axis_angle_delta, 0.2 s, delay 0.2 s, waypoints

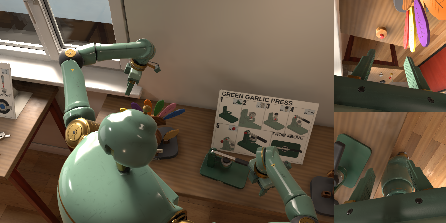R 452 -227 178, 1 0 -100, -37 -93 0, 60. L 364 429 284, -42 15 -90, -69 -69 21, 55. Base. Camera -146 -422 1350, 40 47 -79, 73 -68 -3

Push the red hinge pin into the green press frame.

right position: 0.0 0.0 0.0; rotation: -0.60 0.30 0.74 0.6
left position: -2.8 3.1 -3.7; rotation: 0.57 0.66 0.48 9.9
base: 0.0 0.1 0.0
